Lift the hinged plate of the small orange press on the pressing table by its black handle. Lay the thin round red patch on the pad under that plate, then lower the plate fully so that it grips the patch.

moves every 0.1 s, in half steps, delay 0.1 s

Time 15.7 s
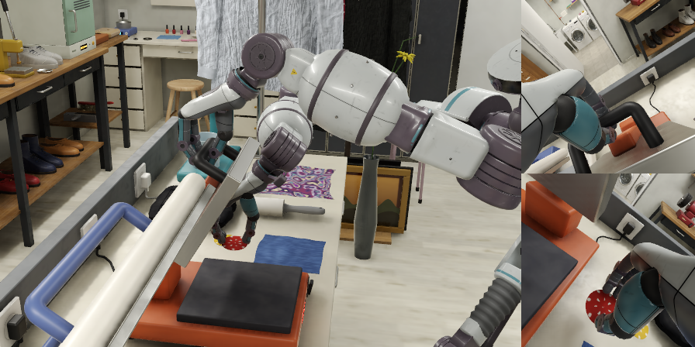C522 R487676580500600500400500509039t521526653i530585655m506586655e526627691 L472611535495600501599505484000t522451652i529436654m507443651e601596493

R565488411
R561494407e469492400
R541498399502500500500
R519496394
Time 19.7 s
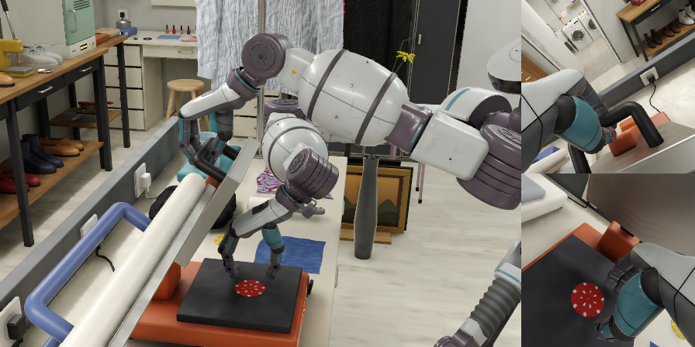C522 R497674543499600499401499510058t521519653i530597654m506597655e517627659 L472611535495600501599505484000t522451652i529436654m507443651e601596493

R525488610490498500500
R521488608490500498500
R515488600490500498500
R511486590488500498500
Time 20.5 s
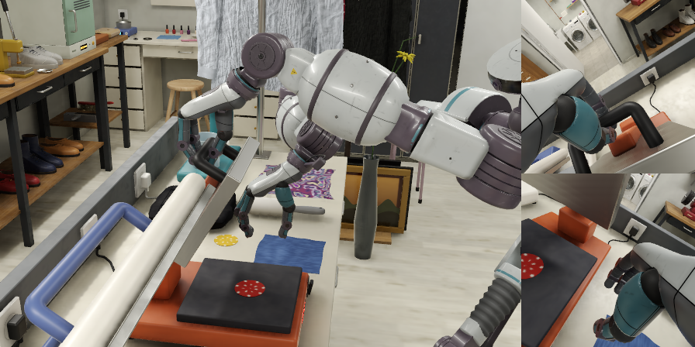C522 R503669577499599485400501508058t521519653i530597654m506597655e530628699 L472611535495600501599505484000t522451652i529436654m507443651e601596493

hold
hold
L526494498502502504500
R502500502 L556508495502502510500
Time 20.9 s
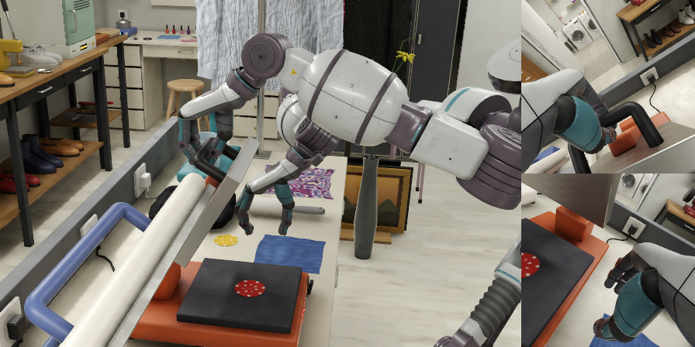C522 R504669578500599485400501508058t521519653i530597654m506597655e530628699 L472611535495600501599505484000t522451652i529436654m507443651e601596493

R504498500 L586532487502500512500t504470486i499527487m500504497
L602550485504502514500e585546389
R506494500 L606566485504502514500e591562391
L598576487504502514500e587562407
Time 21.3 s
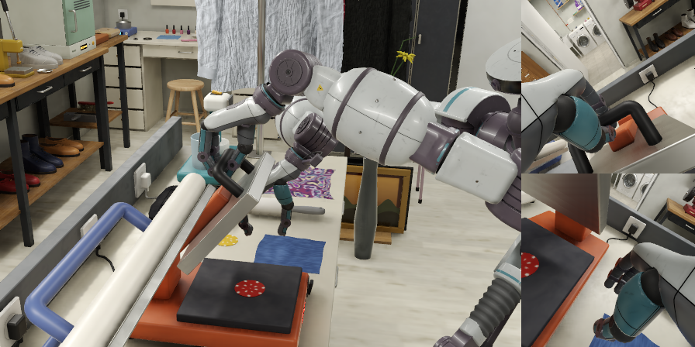C522 R503669578500599485400501508058t521519653i530597654m506597655e530628699 L486620533486599502598514484000t522448651i530434655m506442650e617606471

L588584489502502514500i498526488e581570421
L580592491502502514500e579572431
L570598491504502514500e571578443
L558598493504502512500e563574455
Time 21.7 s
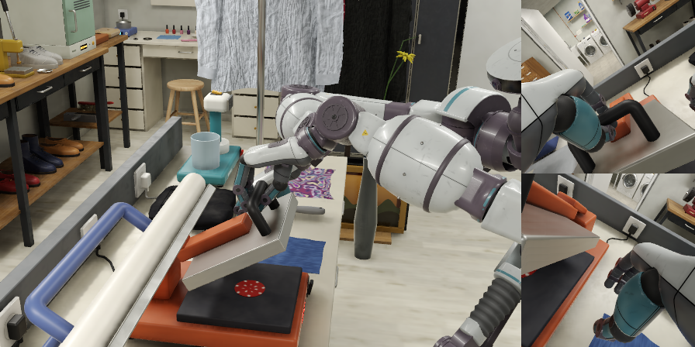C522 R503669578500599485400501508058t521519653i530597654m506597655e530628699 L500639531476597503596524485000t522447651i531434655m506442650e631620457

L544590497502504510500e548566469
L532578498500504508500e540558477
L522562500500502506500e528546484
Re500494500 L516550500502502506500e520538490
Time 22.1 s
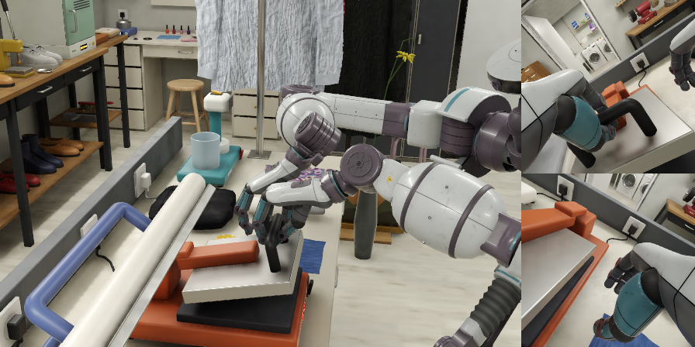C522 R503669578500599485400501508058t521519653i530597654m506597655e530628699 L507655530469595505594531485000t522447651i531434655m506442650e639632452

L512538500e514530494
L508532500500502502500e514524494
L506526502e506516498
L506522502500502502500e506512498
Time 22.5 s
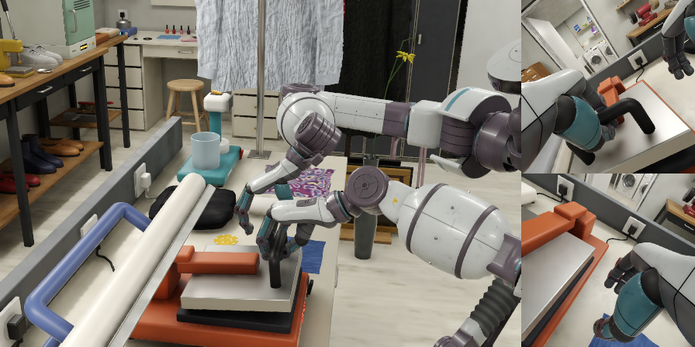C522 R504669578500599485400501508058t521519653i530597654m506597655e530627699 L508662529467594506593534485000t522447651i531435655m506442650e641637451

L504520502500502502500e506514498
L504514500e506512498
L502504502e502506500
Lt504471486e500498500
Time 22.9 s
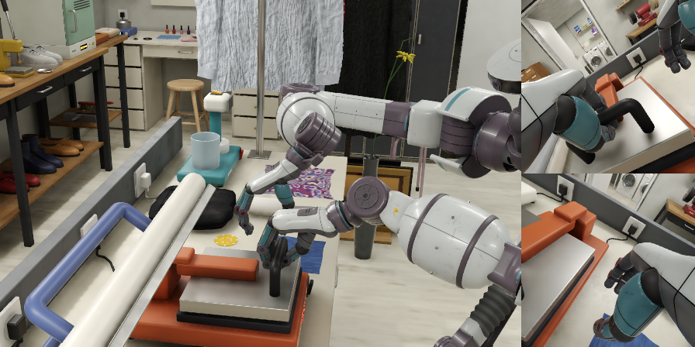C522 R503669578500599485400501508058t521519653i530597654m506597655e530627699 L508667529466594506593535485000t522447651i531436654m506443650e642640451

Le500498500
Le498494500
Le498494500
Le498492500
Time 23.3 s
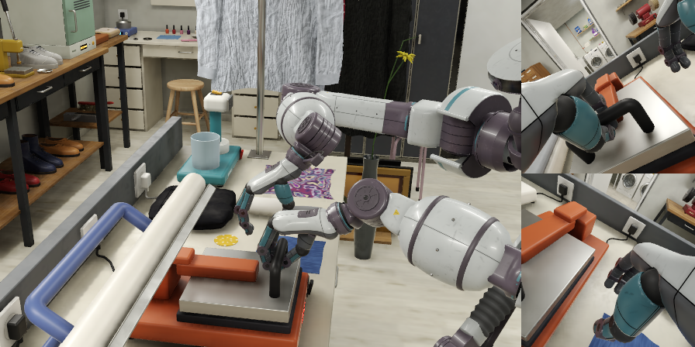C522 R504669578500599485400501508058t521519653i530597654m506597655e530627699 L508667529466594506593535485000t522447651i531436654m506443650e642640451

hold
L500504502t502485494i498513495m500502499
L500502502t500499500i500501500m500501500
L500500502t500501500i500499500m500499500e498492500
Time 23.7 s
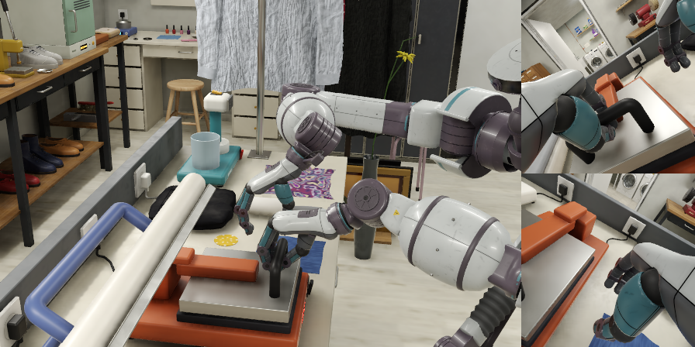C522 R504669578500599485400501508058t521519653i530597654m506597655e530627699 L508667530465594506592535485000t522448651i531434655m506442650e642640451

L500498502e498488500
L500496500t500500499i500500499m500498500
Lt500500499i500499499m500498500
L500494500t500505500i500495500m500494501
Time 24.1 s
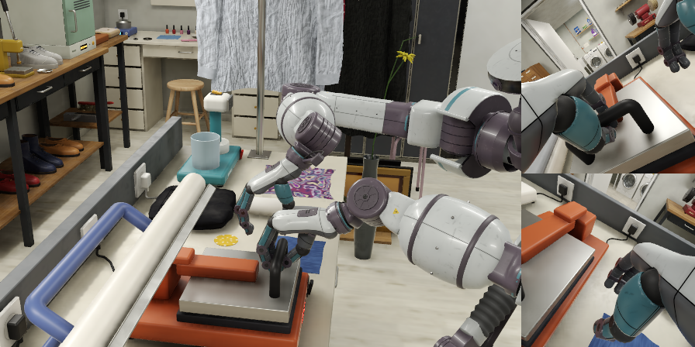C522 R504669578500599485400501508058t521519653i530597654m506597655e530627699 L508666530466594506592535484000t522450651i531433654m506441650e641638451

L500494500t499512501i500490500m500485502
L500494500t499519502i499487500m500483503
Lt499518502i499487500m500482503
L504488500t500514501i499488500m500484502
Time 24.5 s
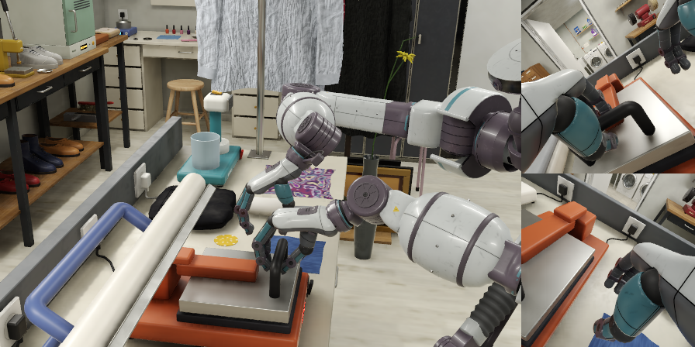C522 R504669578500599485400501508058t521519653i530597654m506597655e530627699 L508665530466594506593535484025t521467653i530420654m506423653e641638451

L510472498i499490500m500488501
L518448496
L526428496t500501500e512456492
L530420496t500499500e514448492
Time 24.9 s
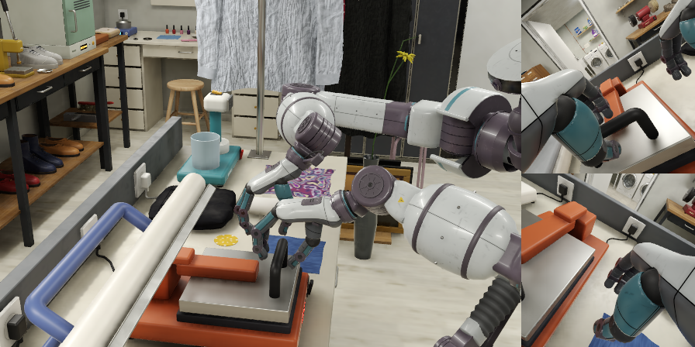C522 R504669578500599485400501508058t521519653i530597654m506597655e530627699 L511657529466594506593535484043t521474653i530411654m506412654e643633450

L528420496e518450490
L524432496
L520446496
L512464496
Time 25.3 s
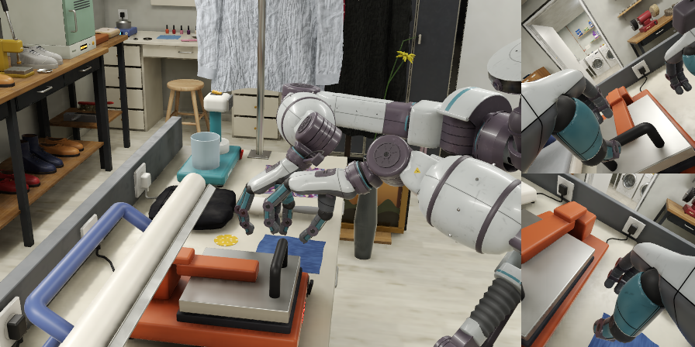C522 R504669578500599485400501508058t521519653i530597654m506597655e530627699 L516644529466594506592535484042t521473653i530411654m506411654e646626448

L506484498
Lm500499500
hold
hold
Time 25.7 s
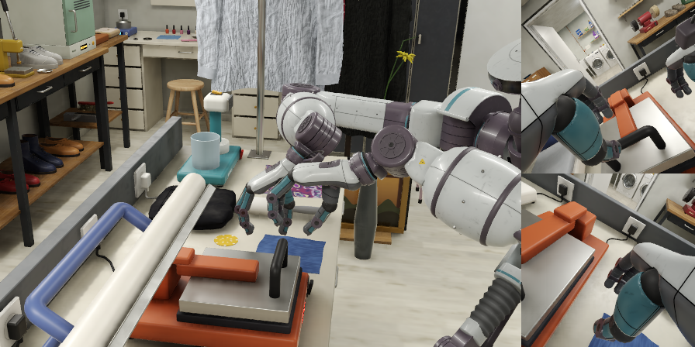C522 R504669578500599485400501508058t521519653i530597654m506597655e530627699 L517641528466594506593535484042t522473653i530411654m506411654e646624448

hold
hold
hold
hold
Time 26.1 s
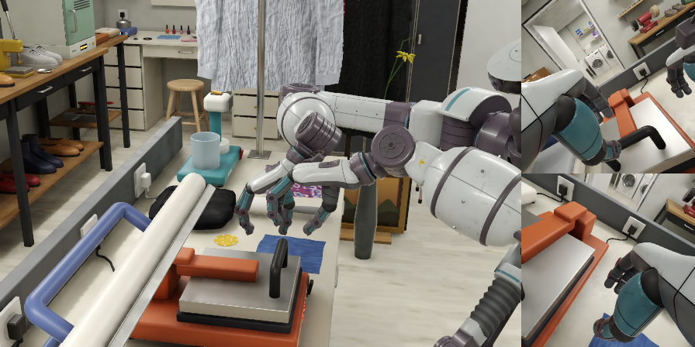C522 R504669578500599485400501508058t521519653i530597654m506597655e530627699 L517641528466594506593535484042t522473653i530411654m506410654e646624448

hold
hold
hold
hold
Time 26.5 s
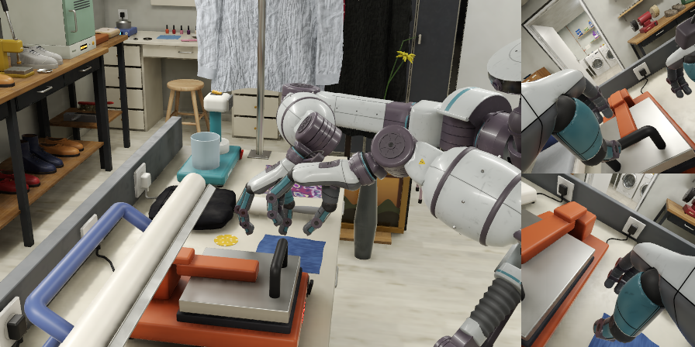C522 R504669578500599485400501508058t521519653i530597654m506597655e530627699 L517641528466594506593535484042t522473653i530411654m506410654e646624448

done
